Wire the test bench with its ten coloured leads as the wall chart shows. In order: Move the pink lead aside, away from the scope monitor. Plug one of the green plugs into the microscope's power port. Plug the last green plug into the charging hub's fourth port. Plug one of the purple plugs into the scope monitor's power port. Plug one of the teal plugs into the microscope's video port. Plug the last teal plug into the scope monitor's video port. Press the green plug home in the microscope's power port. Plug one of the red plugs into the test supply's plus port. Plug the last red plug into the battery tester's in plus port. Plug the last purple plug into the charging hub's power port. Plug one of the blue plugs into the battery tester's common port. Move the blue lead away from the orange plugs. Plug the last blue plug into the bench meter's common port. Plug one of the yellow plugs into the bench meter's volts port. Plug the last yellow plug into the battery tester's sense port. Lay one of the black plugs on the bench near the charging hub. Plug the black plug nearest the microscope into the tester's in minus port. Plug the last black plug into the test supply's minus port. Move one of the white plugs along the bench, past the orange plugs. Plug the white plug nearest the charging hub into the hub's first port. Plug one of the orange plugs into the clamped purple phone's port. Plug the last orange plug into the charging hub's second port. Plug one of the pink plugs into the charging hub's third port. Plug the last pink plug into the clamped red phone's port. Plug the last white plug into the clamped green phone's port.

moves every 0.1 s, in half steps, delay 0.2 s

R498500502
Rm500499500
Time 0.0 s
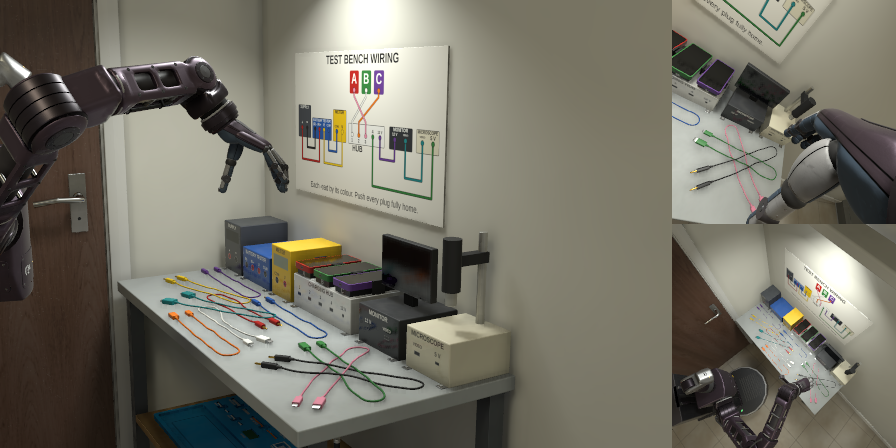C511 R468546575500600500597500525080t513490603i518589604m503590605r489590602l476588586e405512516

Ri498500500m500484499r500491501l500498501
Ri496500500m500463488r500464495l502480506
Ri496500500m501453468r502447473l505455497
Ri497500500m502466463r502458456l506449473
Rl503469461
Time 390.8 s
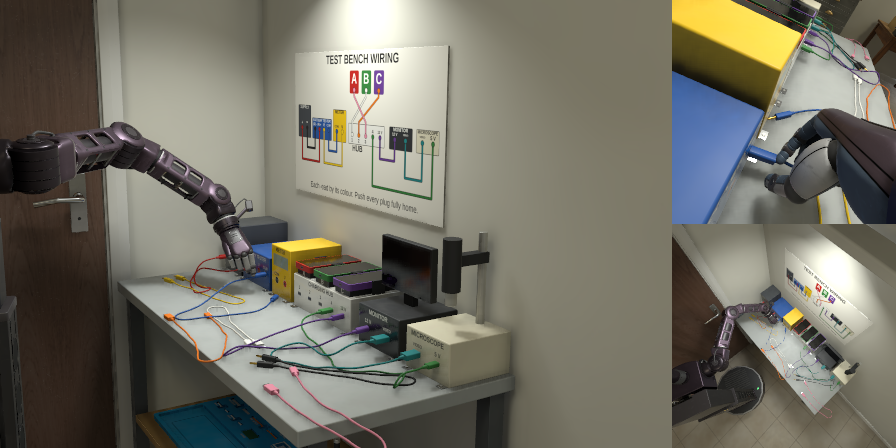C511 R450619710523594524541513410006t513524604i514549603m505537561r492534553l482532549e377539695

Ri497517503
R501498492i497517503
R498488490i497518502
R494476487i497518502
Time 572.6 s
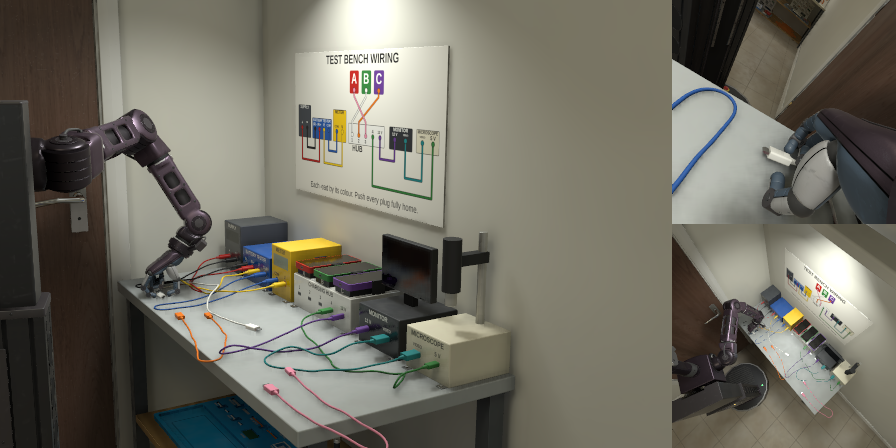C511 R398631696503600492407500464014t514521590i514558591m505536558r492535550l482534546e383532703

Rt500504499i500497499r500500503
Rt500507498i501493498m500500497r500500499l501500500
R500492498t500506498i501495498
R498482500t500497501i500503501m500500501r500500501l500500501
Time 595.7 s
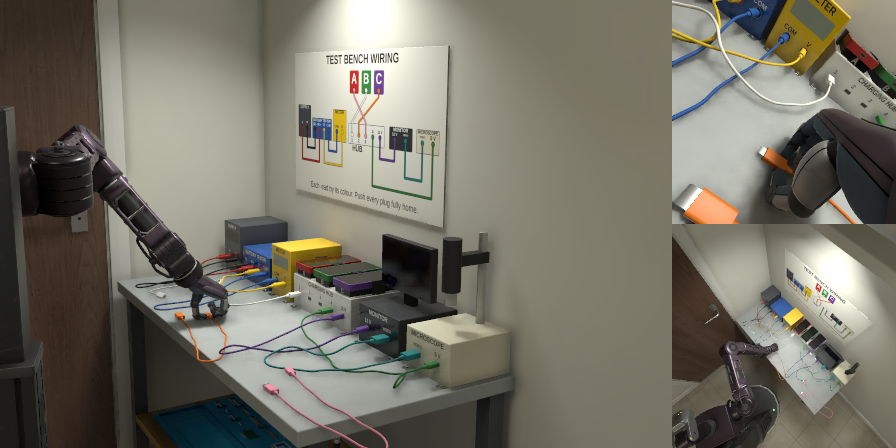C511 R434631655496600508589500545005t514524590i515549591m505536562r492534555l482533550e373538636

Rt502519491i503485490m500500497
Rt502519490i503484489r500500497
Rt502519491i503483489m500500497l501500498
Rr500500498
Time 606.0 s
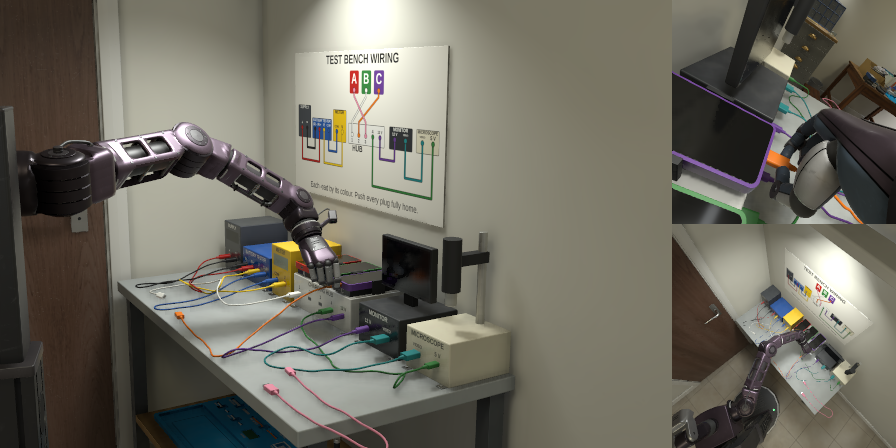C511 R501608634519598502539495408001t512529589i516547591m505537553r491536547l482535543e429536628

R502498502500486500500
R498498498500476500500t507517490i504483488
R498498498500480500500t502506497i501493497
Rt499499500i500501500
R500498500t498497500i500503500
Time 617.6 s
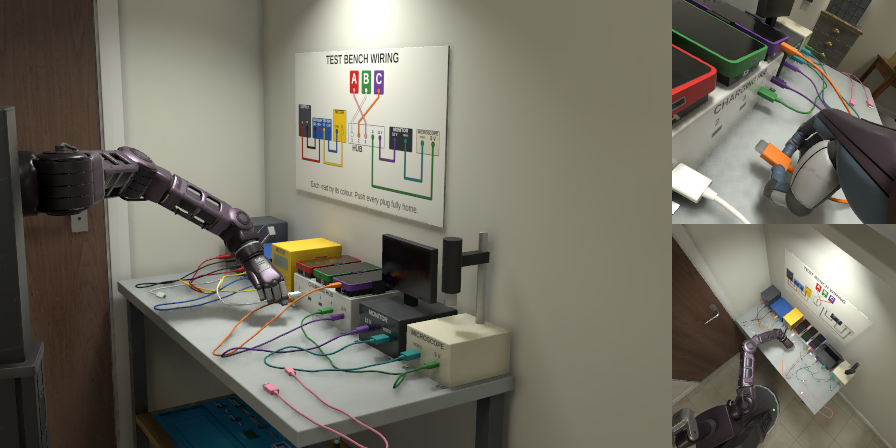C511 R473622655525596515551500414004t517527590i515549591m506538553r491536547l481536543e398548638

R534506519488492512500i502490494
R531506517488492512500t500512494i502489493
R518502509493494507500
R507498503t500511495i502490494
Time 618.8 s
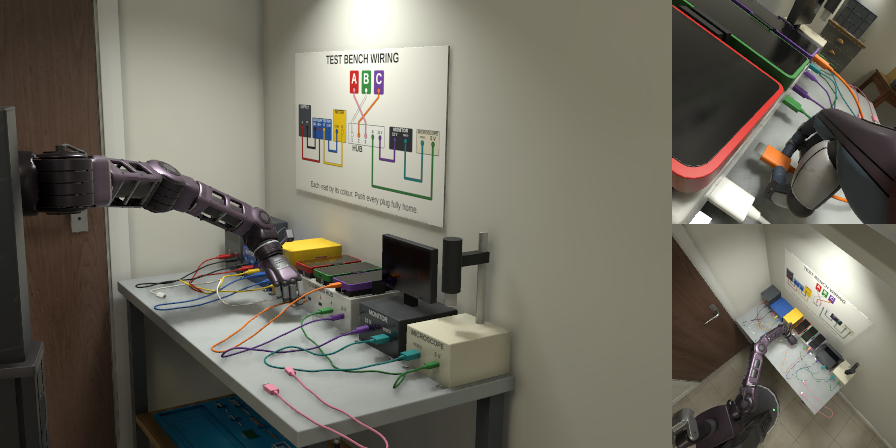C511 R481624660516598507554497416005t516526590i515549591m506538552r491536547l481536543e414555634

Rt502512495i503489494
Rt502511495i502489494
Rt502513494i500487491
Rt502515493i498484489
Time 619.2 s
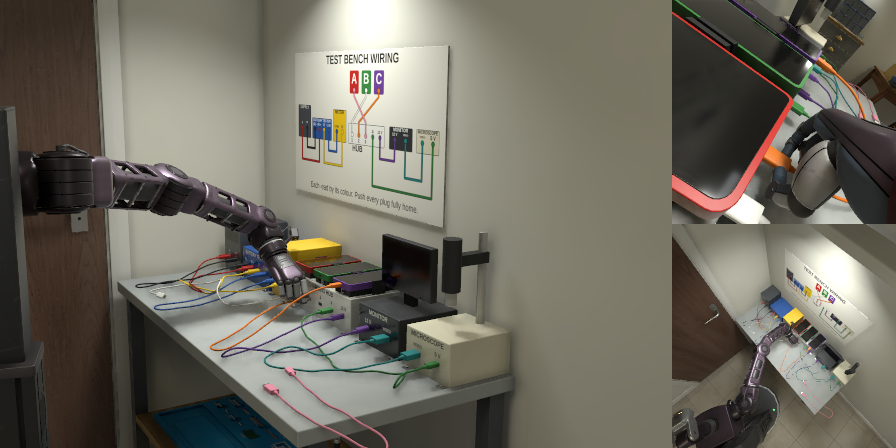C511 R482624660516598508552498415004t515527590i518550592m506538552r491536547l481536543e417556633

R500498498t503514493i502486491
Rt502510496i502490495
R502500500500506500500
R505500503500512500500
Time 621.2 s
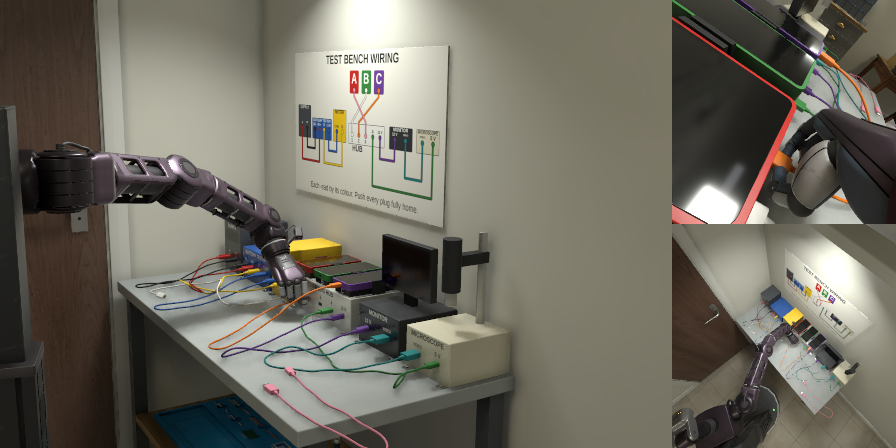C511 R482624661513598513550505414004t516527590i515549591m506538552r491536547l481536543e421550632

R502496500488500492500t502519489i504483488e494536501
R500496500480500487500t502514493i503487492
R500498502477500486500t502516492i503485491
R498502500477500486500t502518490i504483489
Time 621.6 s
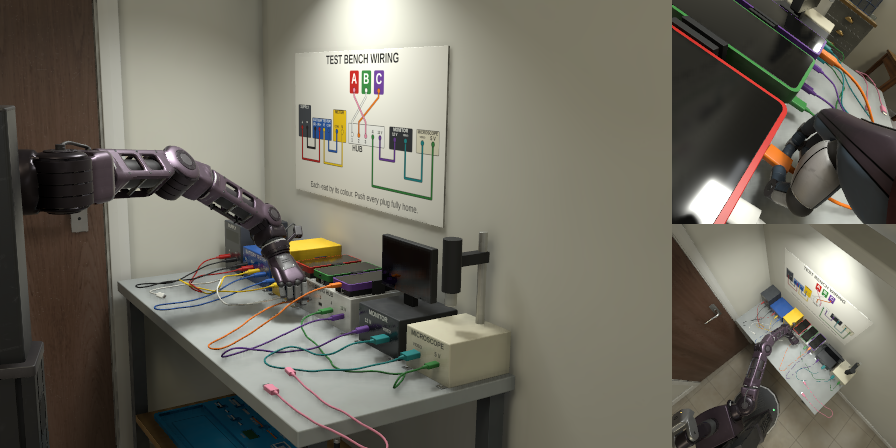C511 R482624660511598516551508414003t517527590i515549591m506538552r491536546l481536543e420549632

R498502498480500487500t503521487i505480485
R500500498493500493500t503522486i505479484e522518488
R502496498507500503500
R500496498514498510500
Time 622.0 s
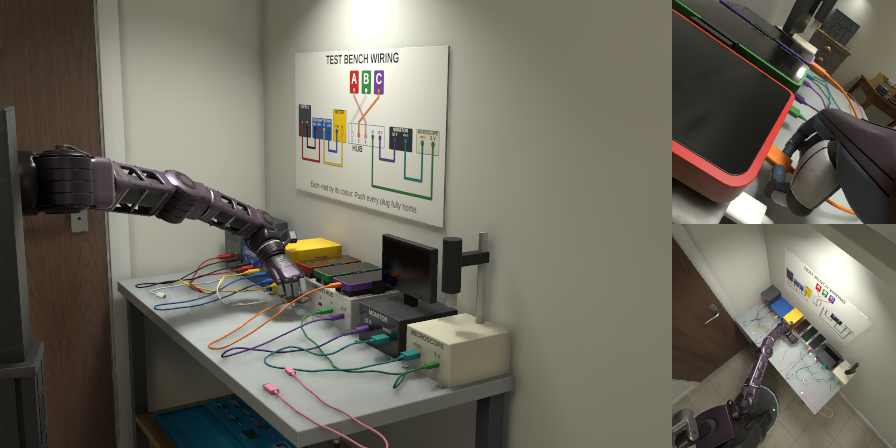C511 R482624660522598499551488415004t517527590i515549591m506538552r491536547l481536543e422561629

R502498498516500510500
R502498498511500506500
hold
hold
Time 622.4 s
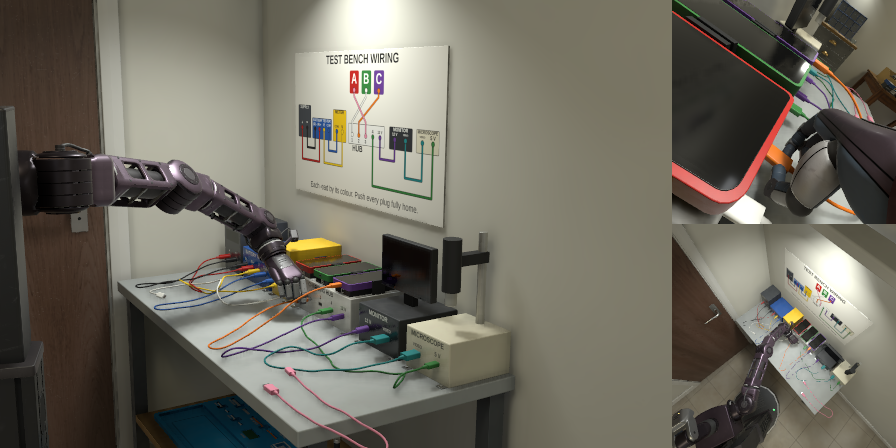C511 R482624660518598504551494414003t517527589i515549591m506538552r491536546l481536543e422553631

R502498500500504500500e506518497
R502498502500510500500e512530488
R503498504500512500500e521540482
R505498503500510500500
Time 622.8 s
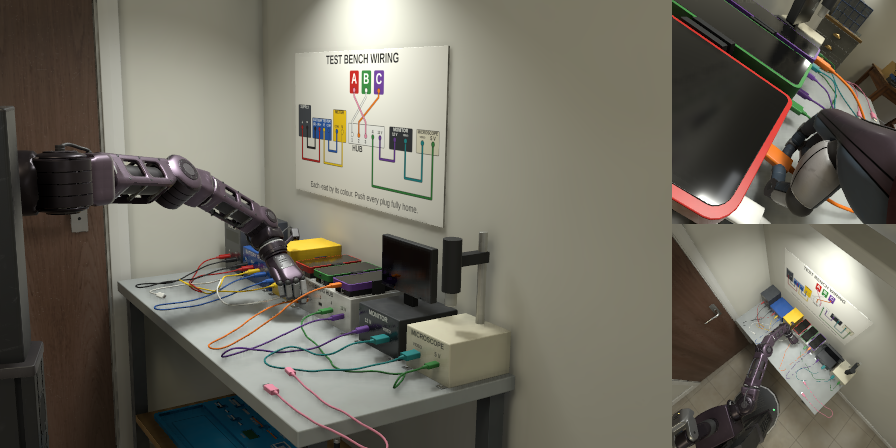C511 R482624660516598507550498414003t517527590i515549591m506538552r491536547l481536543e421553631

R506498499
hold
R506498499
R504498501
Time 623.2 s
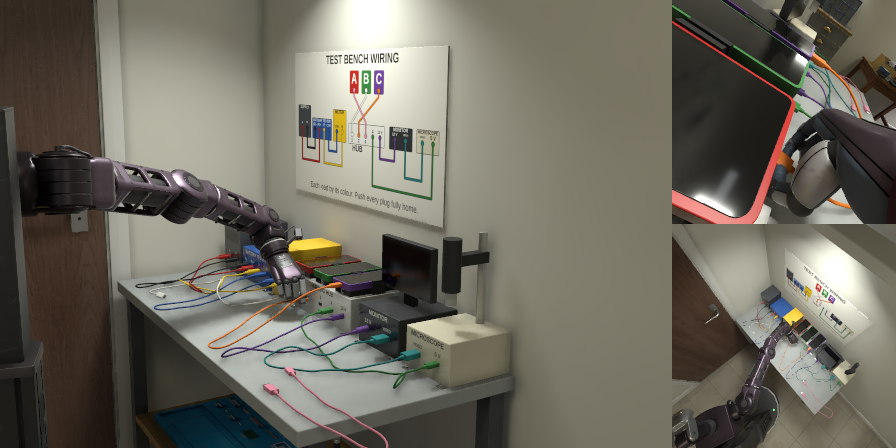C511 R482624661517598506545498410003t516528589i515549591m506538552r491536547l481536543e425559629

R506498499
R508498499
R506498499500500500500
R506498501
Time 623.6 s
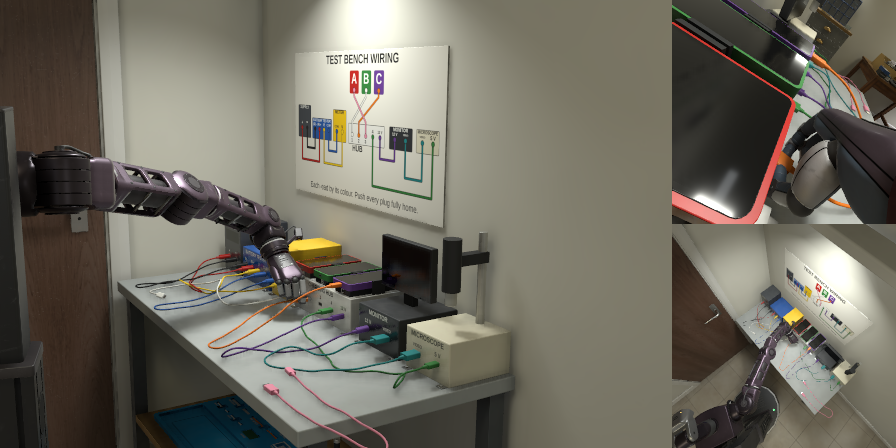C511 R482624661517598506544498410003t516528589i515549591m506538552r491536546l481536543e425559628

R508498501
R510498498
R508498499t502522486
R506498501
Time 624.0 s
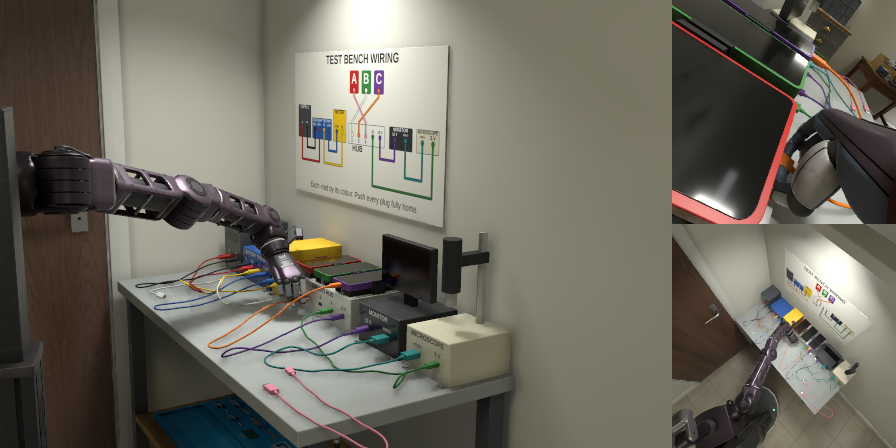C511 R482624661517598506544498410003t516528589i515549591m506538552r491536547l481536543e428562626

R508498499
R508498499
hold
R505498503502498500500
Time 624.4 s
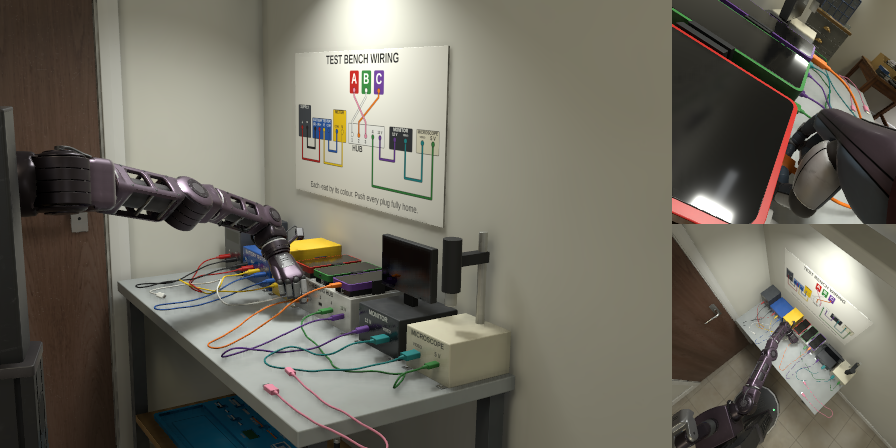C511 R483623661517598506544498410003t513528589i515550591m506538552r491536547l481536543e428562626

R504498501
R506498501
hold
hold
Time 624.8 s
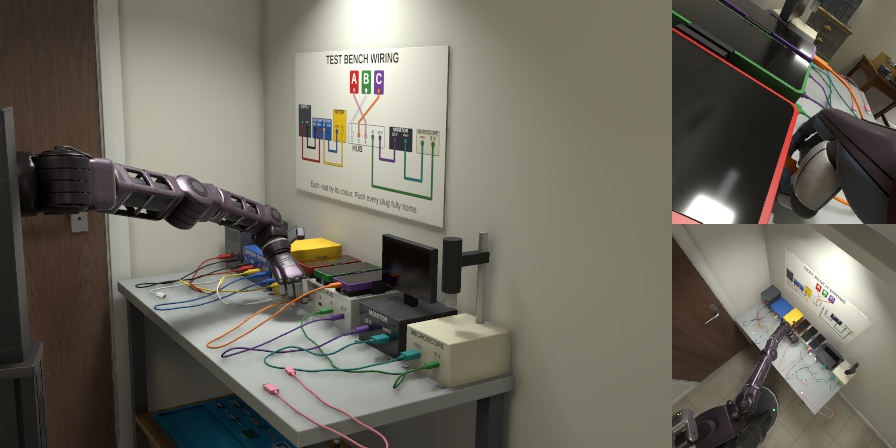C511 R483623661517598507544499410003t511528589i515550591m506538552r491536547l481536543e427561627

hold
R500502498500492500500e479466518
R494500491500484500500
R486496488500480500500
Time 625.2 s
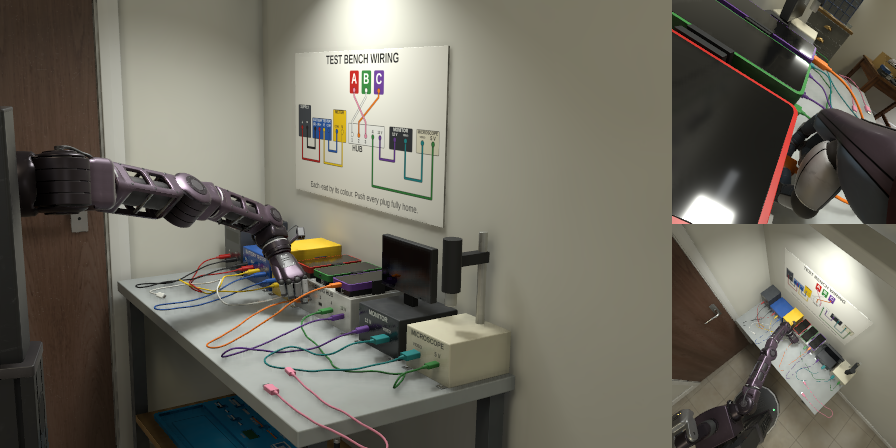C511 R483623661517598507544499410003t511528589i515550591m506538552r491536546l481536543e427560627

R486494486500480500500t505519488i504480486e451454524
R486492488500486500500t502510496i502490495
R493494493500494498500t499500500i499500500
Rt499498500i499502500
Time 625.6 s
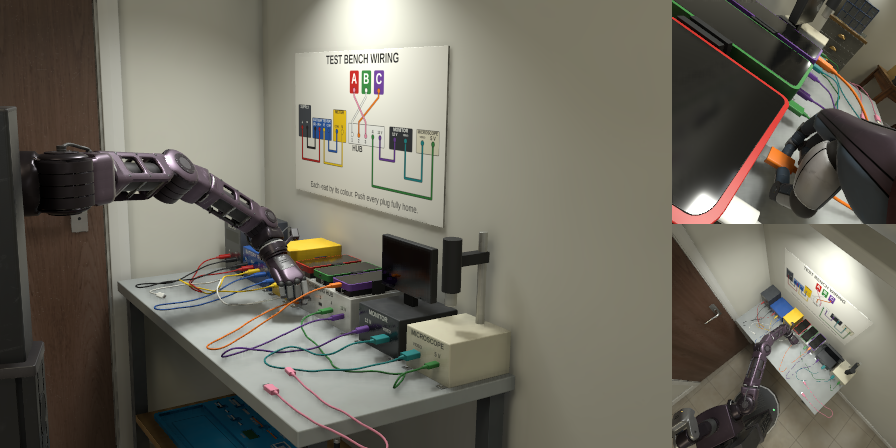C511 R482624659515598509555499416003t512528589i516550591m506538552r491536546l481536543e418548633

Rt500495500i499504499
Rt501493501i499506499m500499503r500500501l500500501
Rt502494500i499506499m500499505r500498505l500498504
Rt502499500i499503500m500500506r500499504l501497504
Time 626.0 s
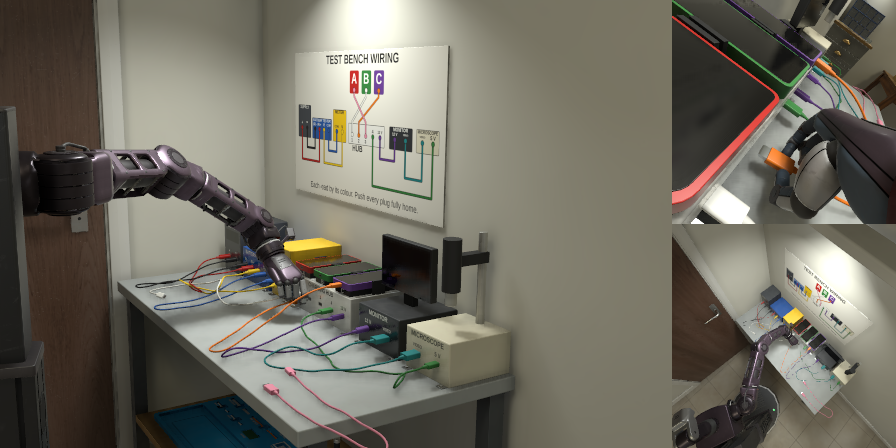C511 R481623659516598510557499418007t511525590i515553592m506538552r491536546l481536543e415547634

Rt502501500m500500505r500499506l501499503
R495490497m500500505
R493478493r500499504l500500501e487486506
R486466490500498500500r500500502l500500501e471472509
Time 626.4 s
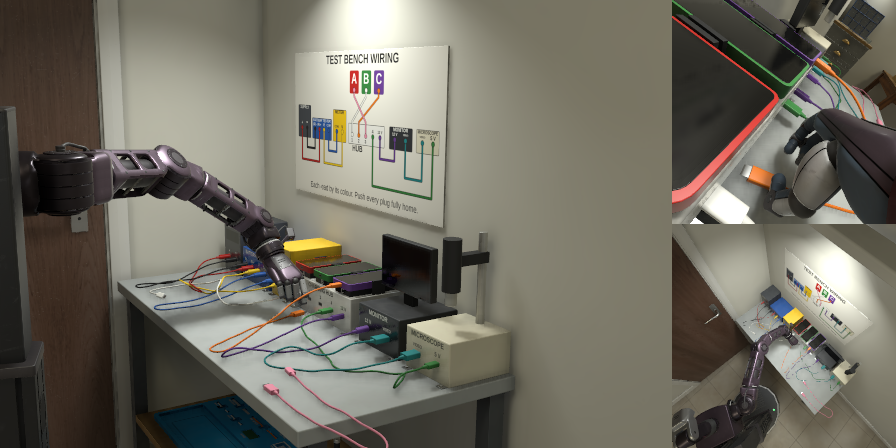C511 R481623659516598510557499418014t513521590i514558591m506537558r491534551l482533547e415547634

R477458486m500500501l500500501e457466511
R466452477500496500500l500500501
R454444467500494500500l500500501
R449442462500494500500
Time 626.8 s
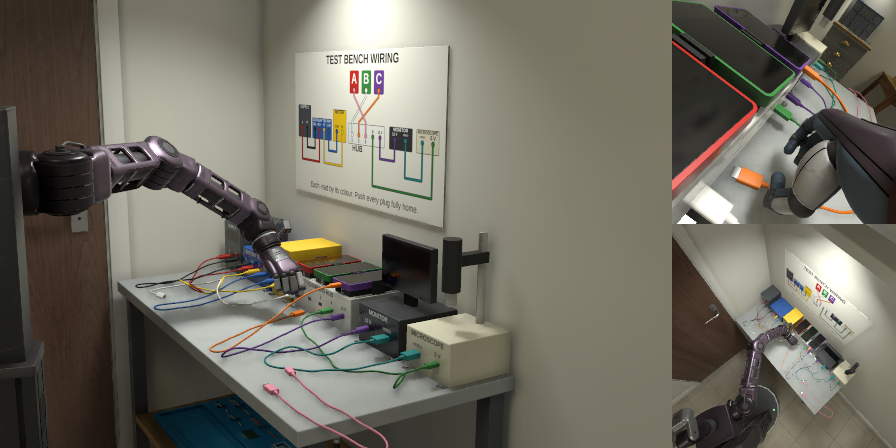C511 R479619657515598510558499418013t514521590i514558591m506537562r491534555l482533548e410542636

R449444462500494500500l501500501
R463462474
R482482487498498500500
hold
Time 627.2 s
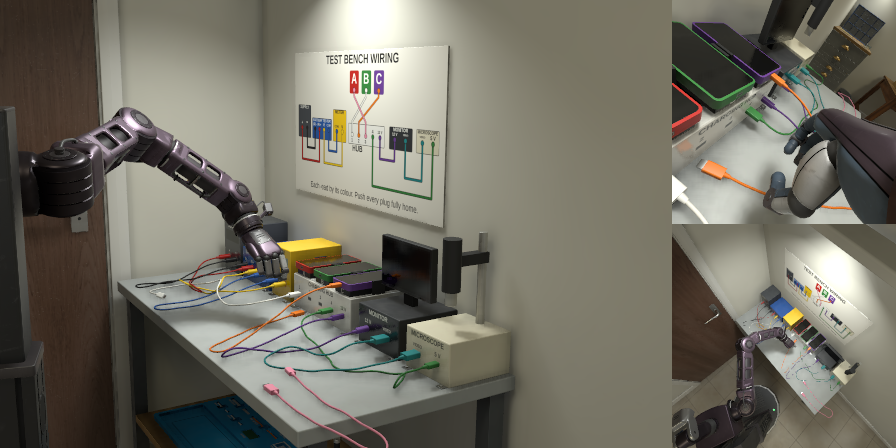C511 R469606650515598511561500421013t514521590i514558591m506537562r491534555l482533549e397527636

Rl500499501
hold
R502504500502498498500t500501500i500499500
R512522508505494495500
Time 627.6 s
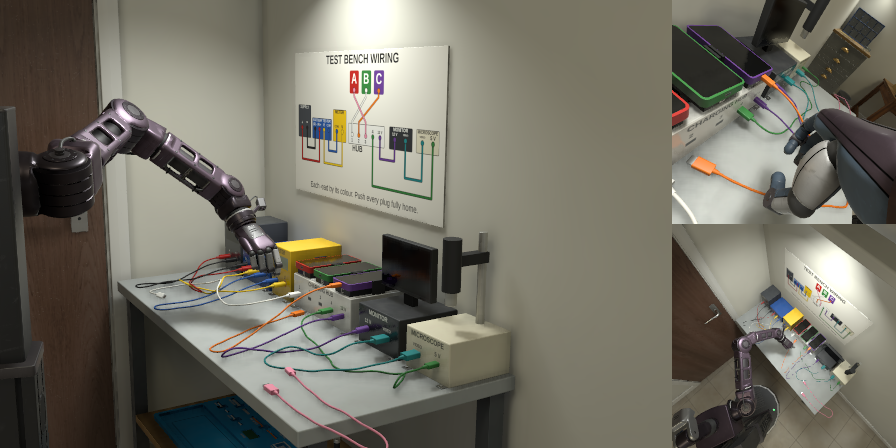C511 R467604649515598511562499422013t514521590i514558591m506537562r491534555l482533549e395524636

R521538515509488492500
R527546518511486490500
R527546516511486490500
R523542514511488490500
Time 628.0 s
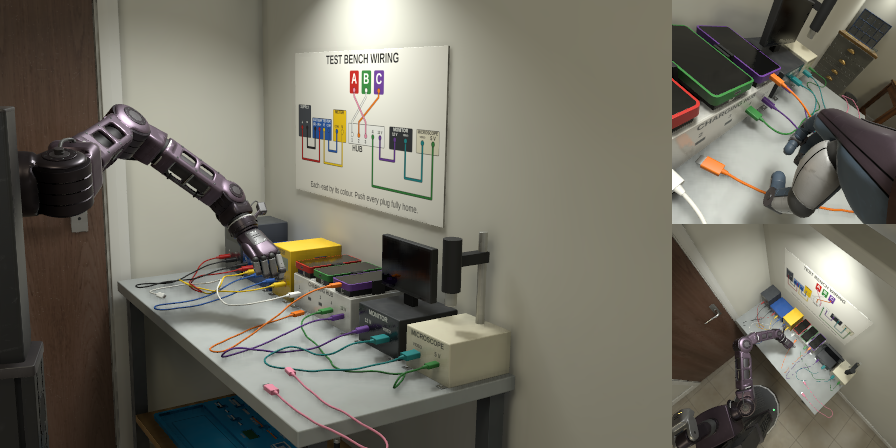C511 R469607650516598513564499423012t514522590i514557591m506537562r491534555l482532550e396528636

R520538513509490490500
R518530511507490493500
R513522508505492495500
R505510503
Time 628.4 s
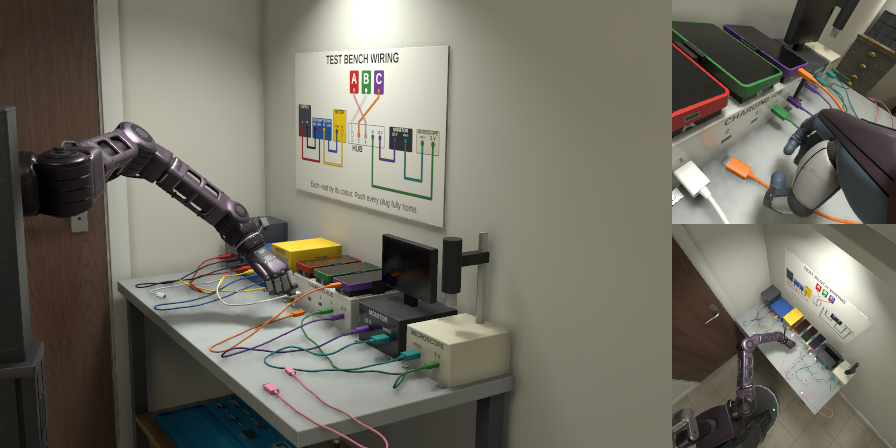C511 R475617654521595521571500430012t514522590i514557591m506537562r491534555l482532550e398537638

R500502500
R498498498502500500500
hold
hold
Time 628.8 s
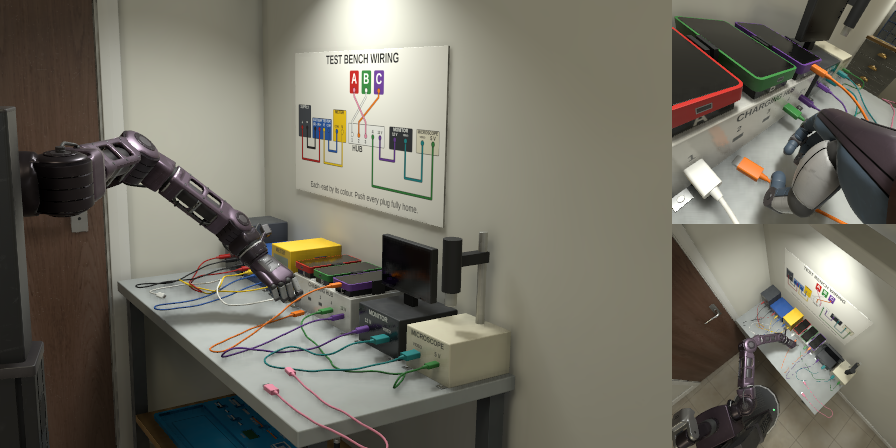C511 R477621656523594525574500433012t514522590i514557591m506537562r491534555l482532550e399540638

R510518511
R522536521
R521544519
R512538510
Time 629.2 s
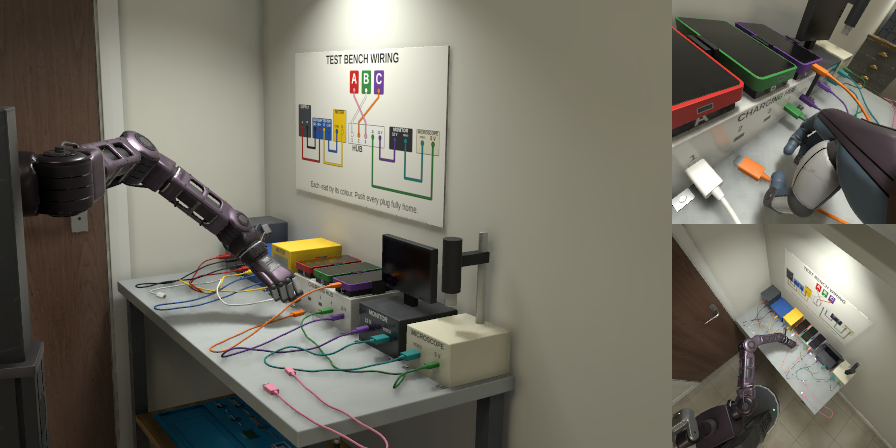C511 R477621656523594526574500433012t514522590i514557591m506537562r491534555l482532550e400542638

R502528502500498500500
R498520498
R498510498
hold
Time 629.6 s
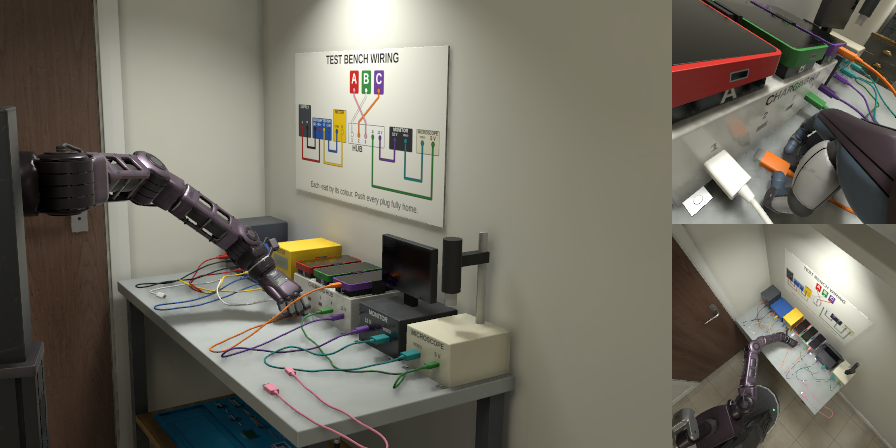C511 R481630660523594525574500433012t514522590i514557591m506537562r491534555l482532550e404551637

Rt500499501
Rt500504501i500496501
hold
Ri500496501
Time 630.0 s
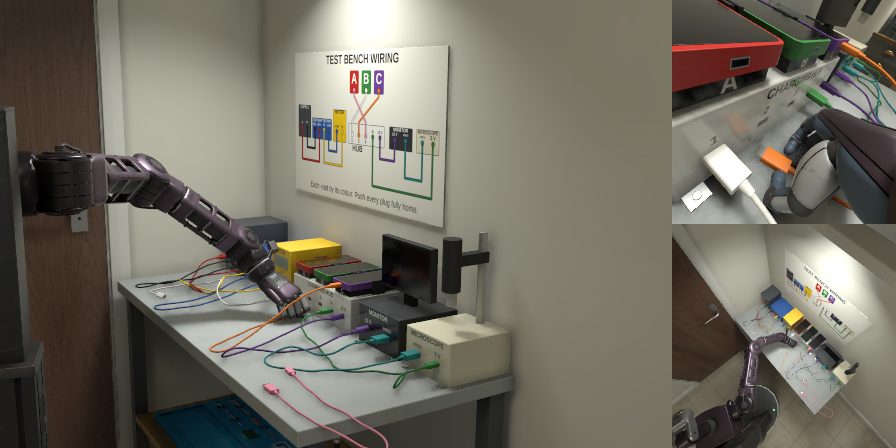C511 R481631660523594525575500433011t514522590i514556591m506537562r491534555l482532550e405552636

R500506498t500503500i501495500
Ri501495500
Rt499501499i500497499
Rt500509496i501491495m500500498r500500498l501501498
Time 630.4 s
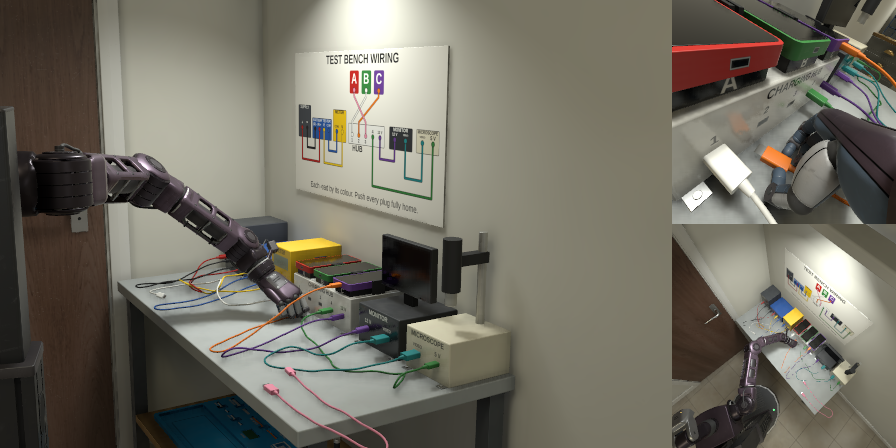C511 R481631660523594526575500433006t515525590i515552591m506537562r491534555l482532550e405552636

Rt501517491i503485490m500500497
Rt502519491i504484490r500500498l501500498
Rt502519491i504483490m500500497r500500498l500500498
Rr500500498
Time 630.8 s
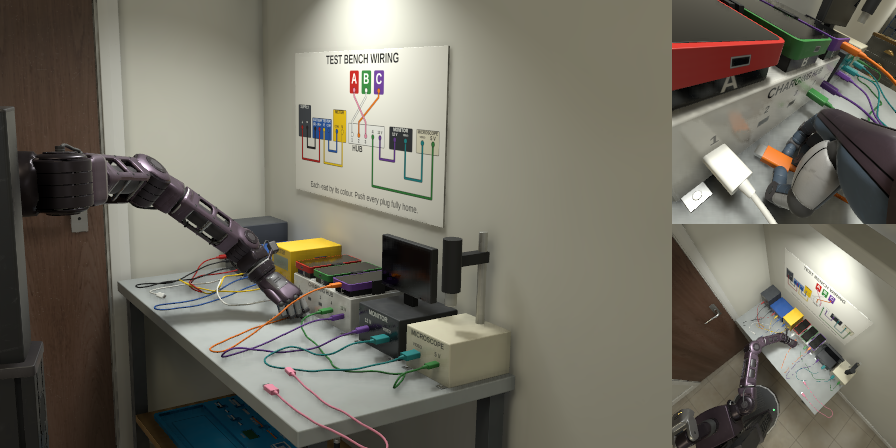C511 R481631660523594525575500433004t515526589i515550590m506537560r491534554l482533548e405552636

Rm500500497r500500498l500500498
Rt502519490r500500498
Rm500500497r500500498l501501498
R497500496
R493492493m500500498r500501498l500501498
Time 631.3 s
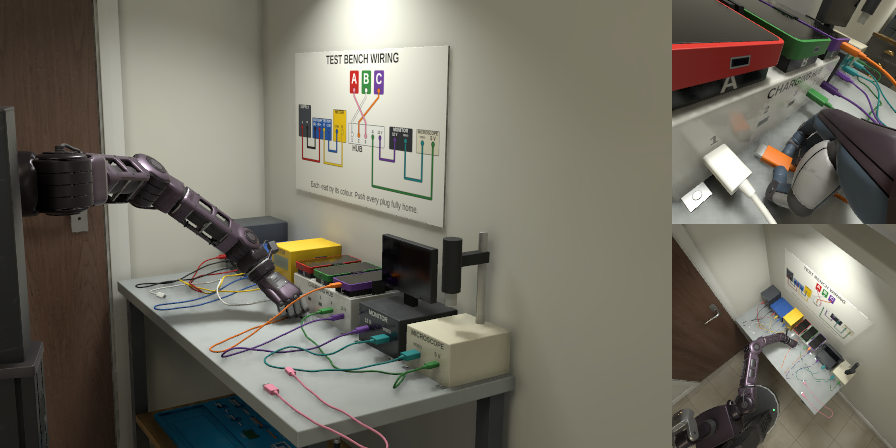C511 R481631660523594525575500433004t515527589i515550591m506537557r491534551l482533546e405552636

R490484489500506500500
R488478492500514500500t502517491i504484490m500501498r500501498
R489478496498520500500t502512494i503488493r500501498l500501499
R493482497496524503500t501507497i502492496
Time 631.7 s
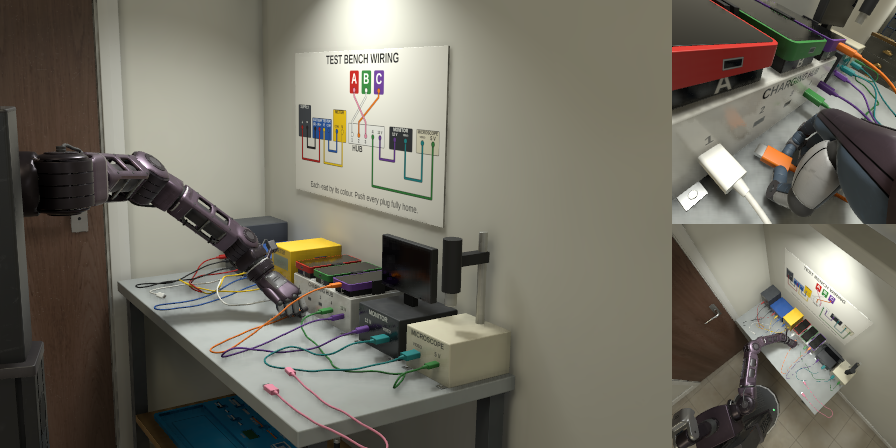C511 R480630659523594525574500432003t515527590i515550591m506537554r492535549l482534544e403550637

R496484499496526503500r500501499
R496486499498526502500
R496486501498522502500t501508496
R502486500498518502500
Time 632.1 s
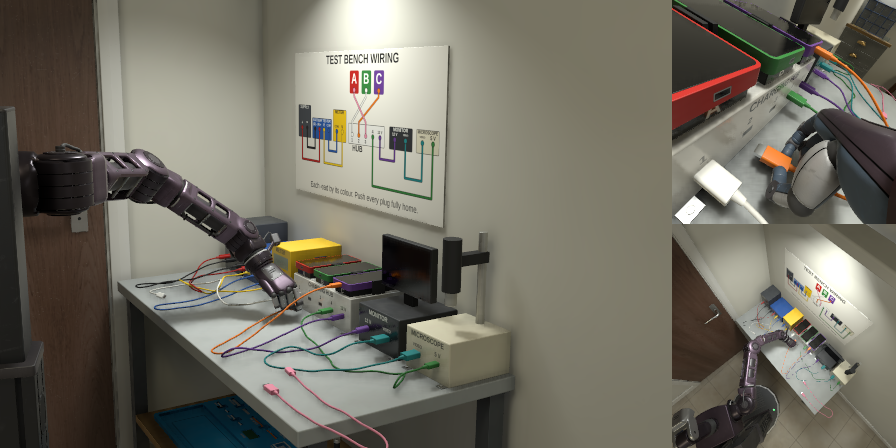C511 R479627658525595520564500423004t515527590i515550591m506538552r492536547l482535543e404549637

R504488499498512502500
hold
hold
hold
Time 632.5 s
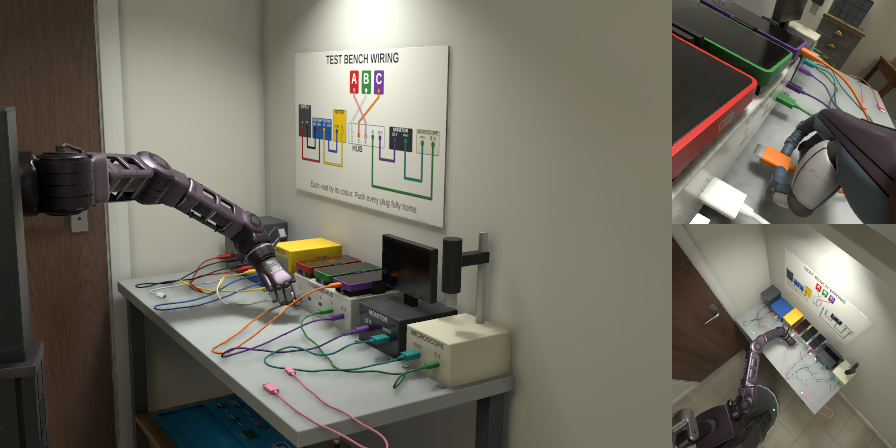C511 R479624659526595515551499414005t515527590i516550591m506538552r492536547l482535543e407550636

R507498507498502502500
R516496511496506503500
R518496511496506503500
R511498506498506502500e530528487
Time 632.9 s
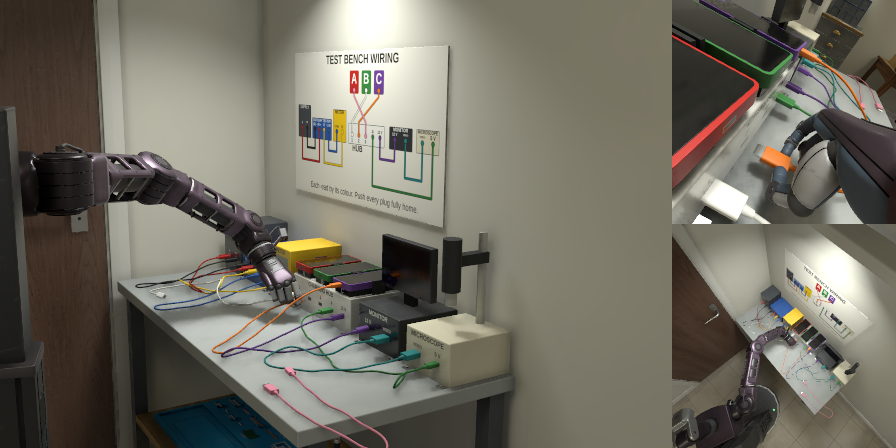C511 R479624659526596514550499413005t515527590i516550591m506538552r492536547l482535543e409551636

R504498501
R502498500500500500500t502510495i501490494
Rt503512494i502488493
Rt503514493i502486491
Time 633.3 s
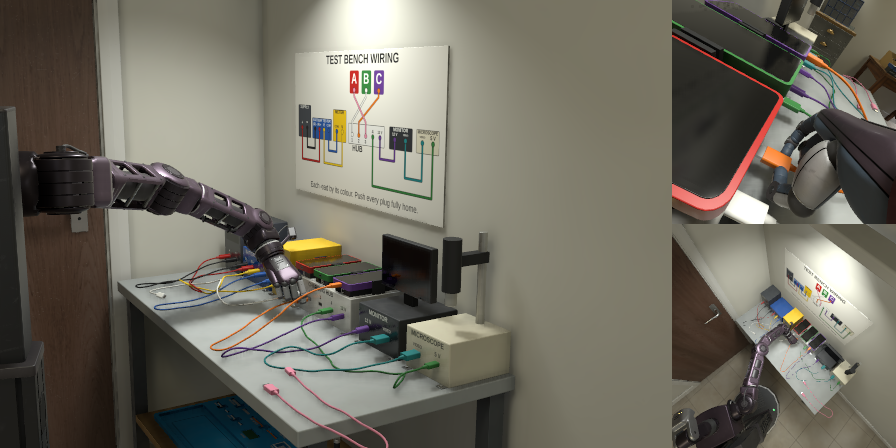C511 R482624661525596511546498411005t514527590i516550591m506538552r492536547l482535543e415556633

Rt504516492i503485491
R500498498t504518490i504483489
Rt505522487i505480486
Rt504523486i505479485
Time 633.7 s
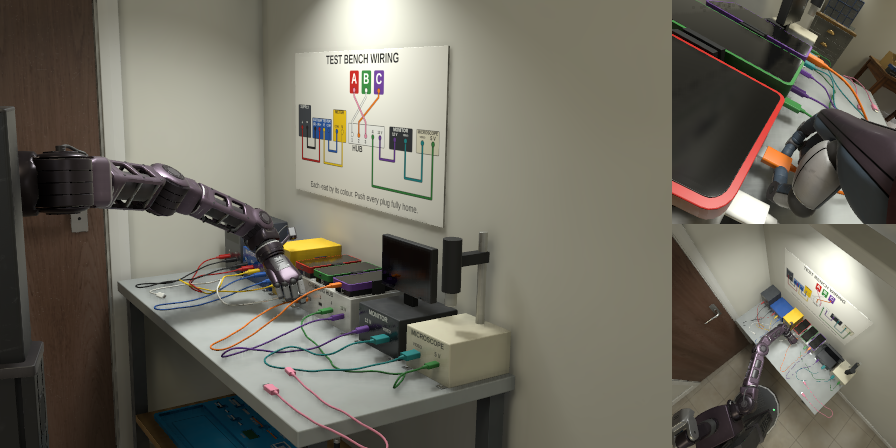C511 R482624661525596511547498412004t514527590i515550591m506538552r492536547l482535543e415556633

R502498498500502500500t504524485i505478484
R504498499500506500500
R506500501500510500500
R509500503500512500500
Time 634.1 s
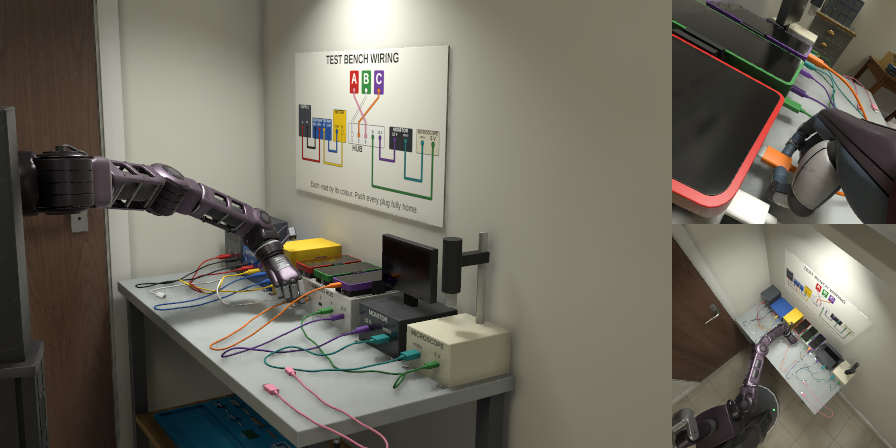C511 R482624661525596511546498411004t514527590i515550591m506538552r492536547l482535543e415556633

hold
R506500499502504500500
R506500499
hold
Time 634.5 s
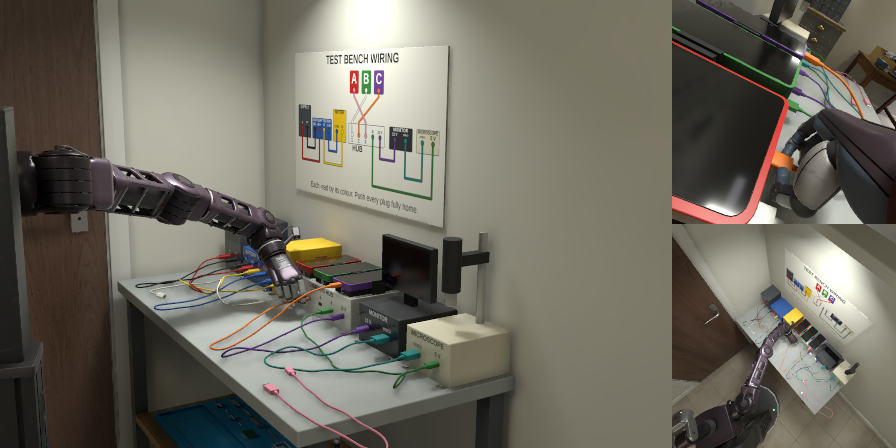C511 R483624662525596508540497409003t512528590i515550592m506538552r492536547l482535543e422560630

hold
R506500501500502500500
hold
R506500499500502500500t508523485
